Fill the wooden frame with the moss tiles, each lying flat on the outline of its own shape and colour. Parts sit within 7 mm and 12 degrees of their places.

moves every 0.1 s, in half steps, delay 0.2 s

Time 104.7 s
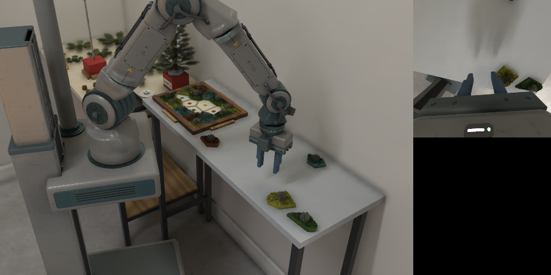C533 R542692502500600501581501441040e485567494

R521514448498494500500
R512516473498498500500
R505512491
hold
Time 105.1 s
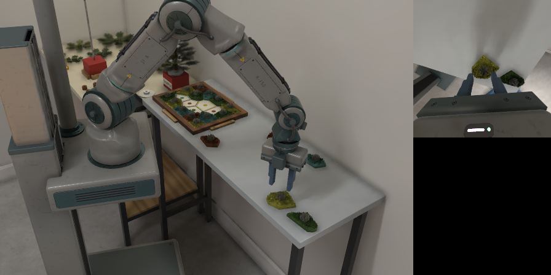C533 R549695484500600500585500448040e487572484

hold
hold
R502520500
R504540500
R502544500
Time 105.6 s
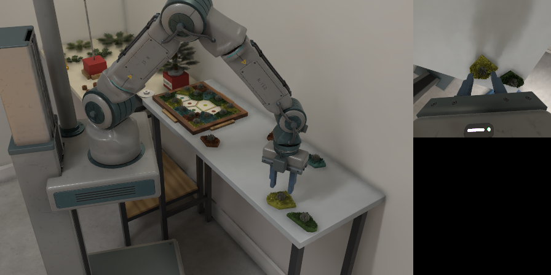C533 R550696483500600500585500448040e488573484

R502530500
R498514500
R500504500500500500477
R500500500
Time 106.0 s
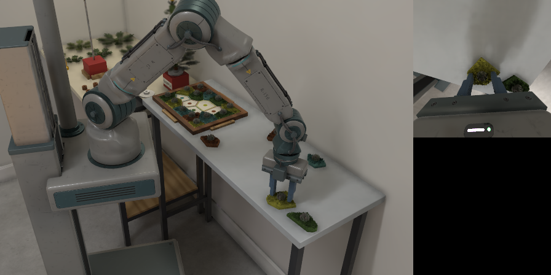C533 R550703483500600500585500448040e493577483

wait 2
R500498500
R500486500
R500470502
R495450510
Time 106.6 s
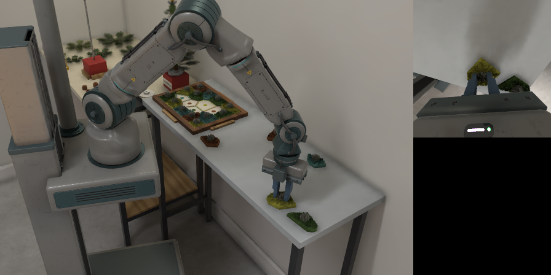C533 R550703483500600500585500448021e493577483

R488438525500502500500
R479446552500508500500
R467464581500514500500
R457484606500522500500
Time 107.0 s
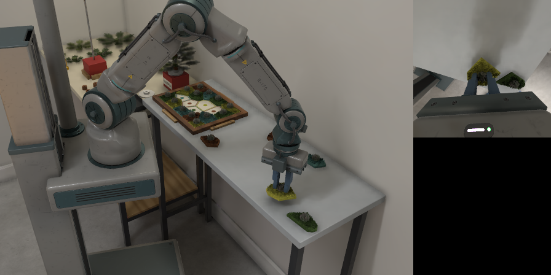C533 R549695485500600500585500448021e488572485

R450494619500530500500
R447500625502534500500
R449500625502534500500
R449500623502534502500
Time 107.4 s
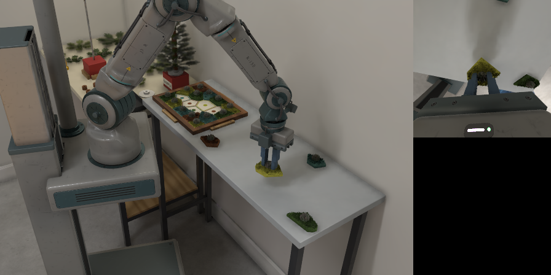C533 R542690505501600500577499436021e483565497

R449500623500534502500
R449500625500534500500
R447500625500534500500
R449500625502534500500
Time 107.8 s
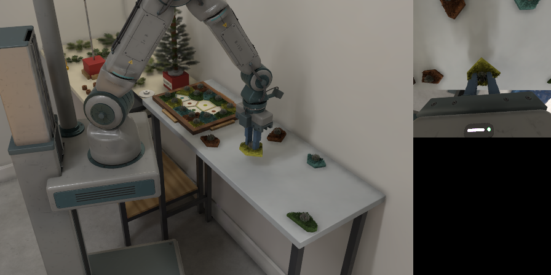C533 R533690527500600500562500421021e480562512

R449500623502536500500
R449500625500536500500
R449500625500534500500
R449500625502534500500
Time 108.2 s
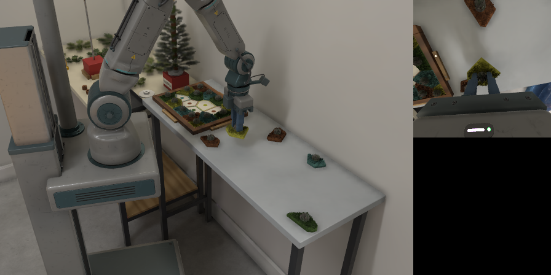C533 R523690552500600500541500409021e477561526

R449498623502534500500
R447500623500534500500e488516563
R449500625500534500500e488520565
R451500621502534500500e484522568
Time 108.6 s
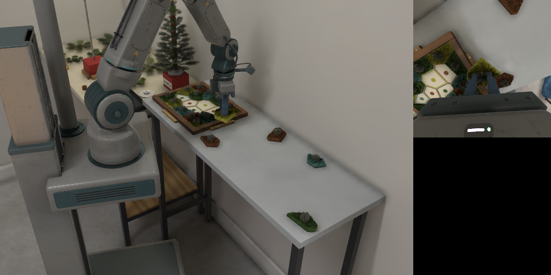C533 R511690581500600500515500401021e473562540

R452500617502530500500
R457504600502522500500
R465508581500514500500
R478512550500508500500
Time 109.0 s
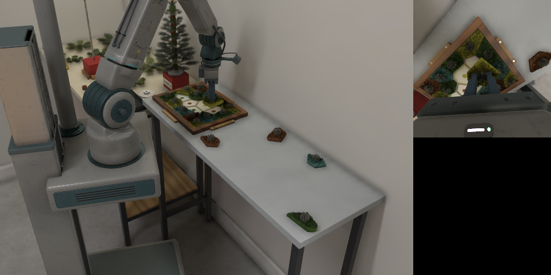C533 R502690605500600500492500400021e470567554

R490516527
R497512508
hold
hold
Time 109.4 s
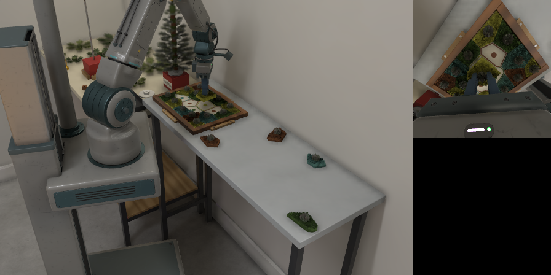C533 R497693617500600499485499401021e469571562

hold
hold
R500514500
R500530500502500502500
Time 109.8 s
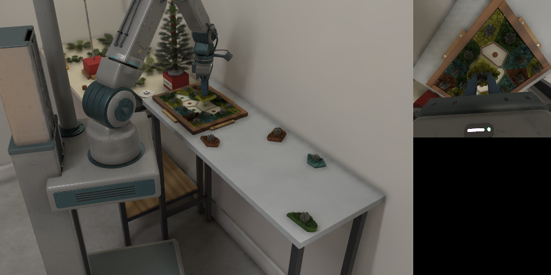C533 R497693618500600500486500401021e469571563

R502538500
R502534500
R500526500
R498520500
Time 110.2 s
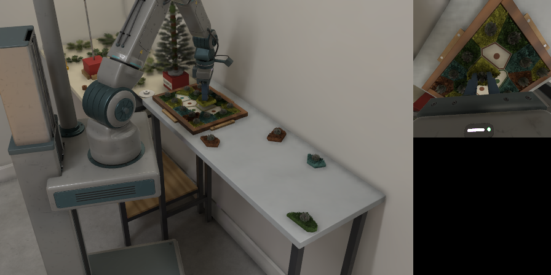C533 R497699618499600500485500401021e471573564

R500510500
hold
R500500500
hold
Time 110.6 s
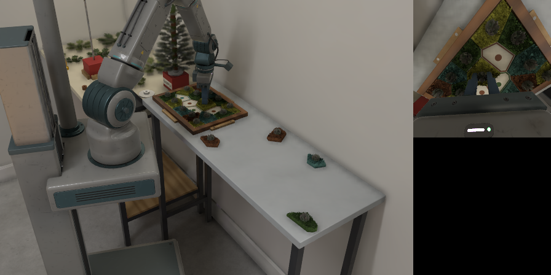C533 R497702618499600500486500401021e472576566

hold
R500500500500500500510
R500496500500500500509
R500484500
R502470498
R513460489
R526458478500496500510
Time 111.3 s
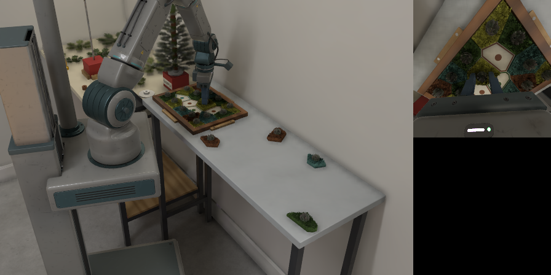C533 R497701618499600500486500401030e472575566

R554468455500488500500
R579482435500480500500
R597494419498470500500
R603498415498464500500
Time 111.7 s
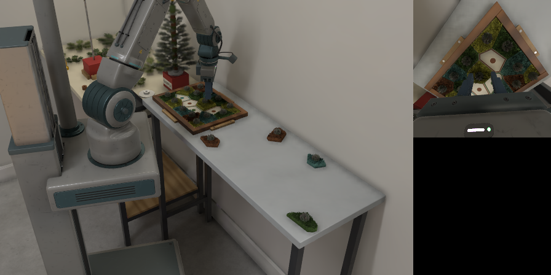C533 R502693614500600501489500401040e472571560

R605500414500462500500
R605500412500462500500
R605500412500460500500
R605500412500460498500
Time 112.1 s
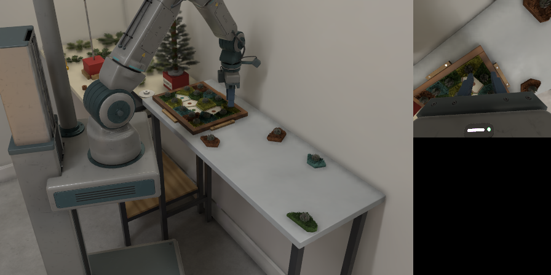C533 R522693597499600500512500401040e482571549

R603500415500462498500
R599500419500466500500
R584504430498474500500
R569510442500482500500e539526460
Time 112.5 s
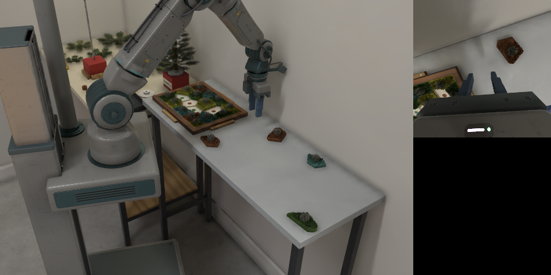C533 R542693579500600500538500408040e492574537

R543514464e528522473
R524516480
R507512493
hold
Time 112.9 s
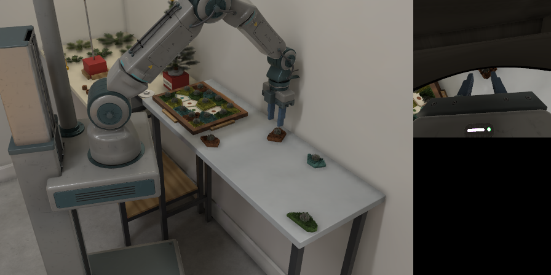C533 R557694567499600500551501414040e500579529

hold
hold
hold
R502520502
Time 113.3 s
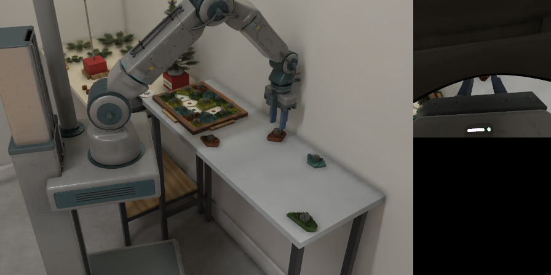C533 R557696566500600500551500414040e501580528

R504538502
R502542502
R500528502
R498514500
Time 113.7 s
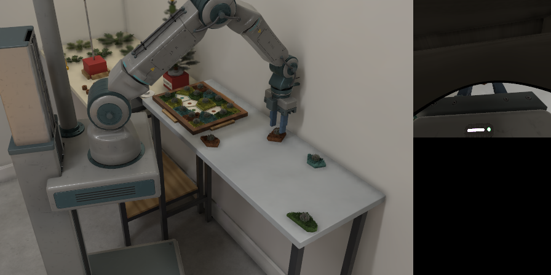C533 R558701566500600500551500414040e503582529

R500506500500498498478
hold
R500500500500500500500
hold
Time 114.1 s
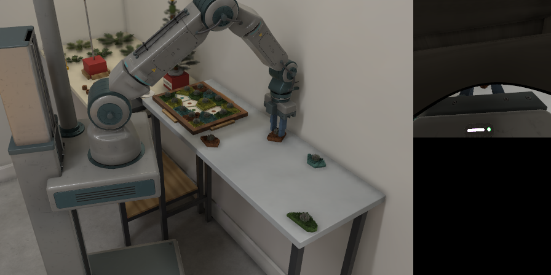C533 R558704566500600500551500414021e504584530

R500496500
R500484500
R498470500
R491450507
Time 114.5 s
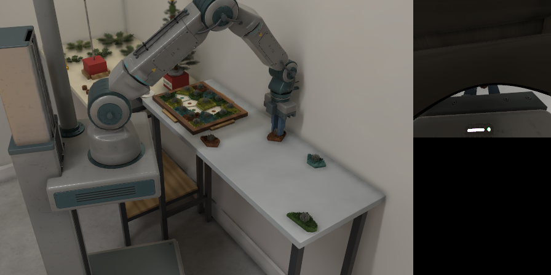C533 R558703566500600500551500414021e504584530

R476438518500502500500
R449444539498506500500
R423466555498510500500
R402486571500516500500
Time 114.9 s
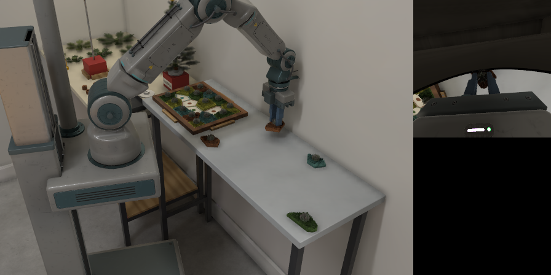C533 R555693568500600500550500413021e500579530

R392494578500520500500
R387498582500522502500
R387500582500524502500
R389502582502524500500
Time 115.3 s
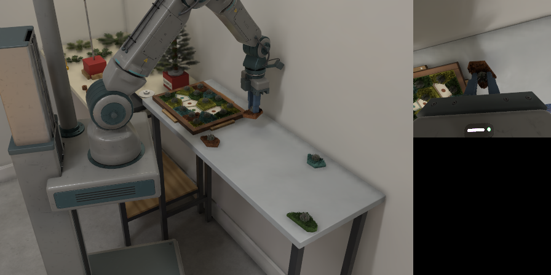C533 R538690581501600500541499409021e489572537

R392502578502522500500
R406504569500516500500
R425506555500510502500
R451512536
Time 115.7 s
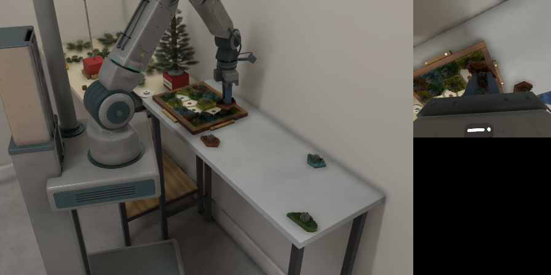C533 R513690600500600500525500403021e479569548

R474516520
R491512507
R496504500500500500500
R500500498
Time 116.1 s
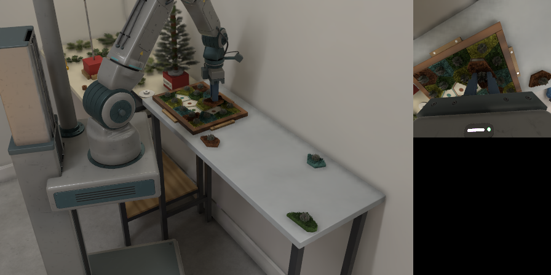C533 R505692606500600500522500402021e475569554

hold
hold
hold
R500516500
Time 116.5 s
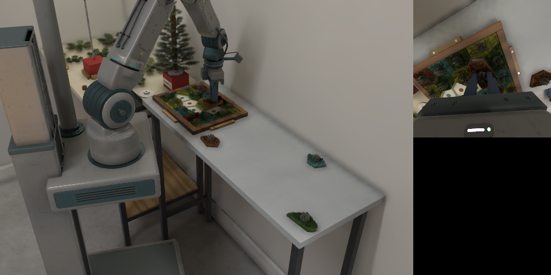C533 R505693606500600500522500402021e475569554

R500532500
R500538500
R500532500
R500524500
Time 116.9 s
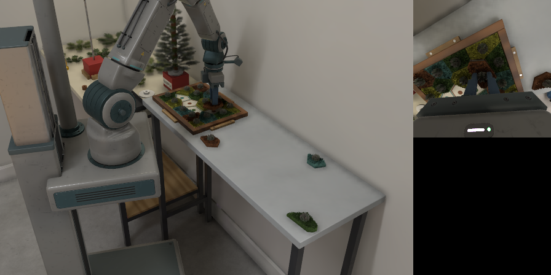C533 R505697606499600500522500402021e476571556

R500520500
R500512500
hold
hold
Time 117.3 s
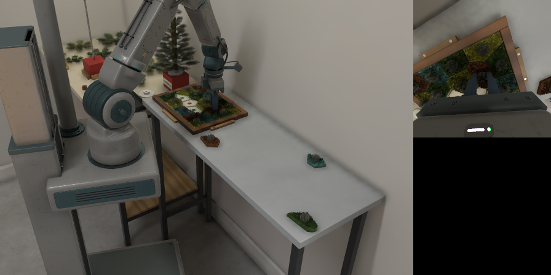C533 R505702606500600500522500402021e478574558

R500500500500500500510
R500496500500500500509
R500484500
R502470498
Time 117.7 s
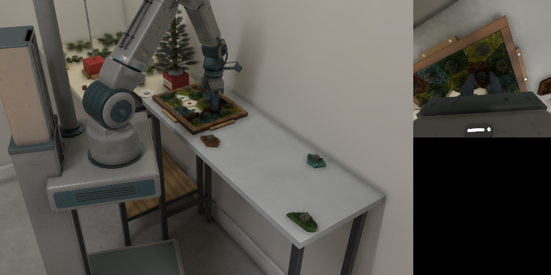C533 R505702606500600500522500402031e478574558

R511458487
R528456473500500500510
R554468447e518482450
R576484425
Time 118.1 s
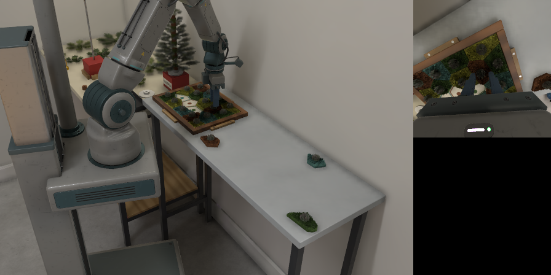C533 R506696605500600500522500402034e477571556

R592496409
R598498405
R600500405
R600500403
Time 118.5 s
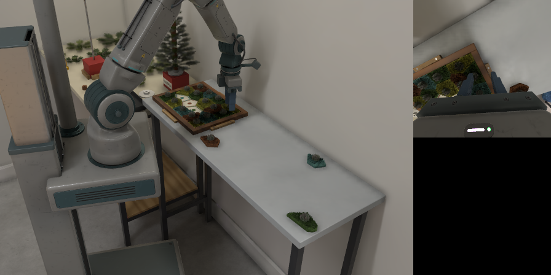C533 R521693590500600500522500402040e482569545

R600500403
R598500403
R600500403
R600500405
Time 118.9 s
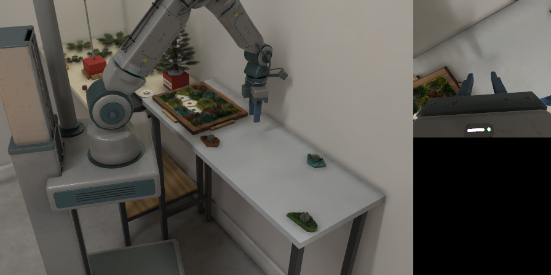C533 R541693570500600500522500402040e490571534

R600500405
R598500405
R596500405
R592500407
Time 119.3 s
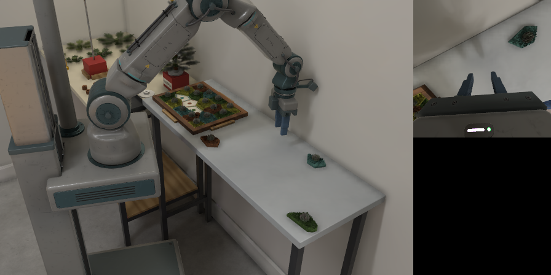C533 R561693550499600500522500402040e498576524

R581504420
R567508436
R543514460
R522516478
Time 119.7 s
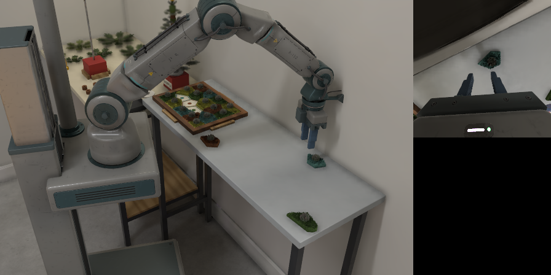C533 R578693533499600500522500402040e506584515

R507512491
hold
hold
hold
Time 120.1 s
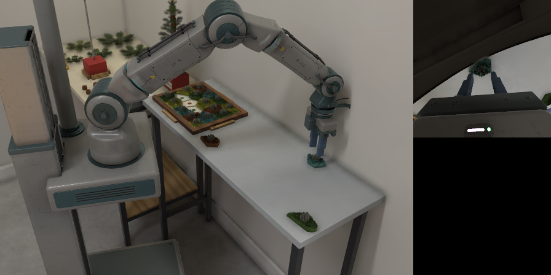C533 R582696528500600500522500402040e510589512

R500500502
hold
R500500502
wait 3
R502520500
R504538502e516524495
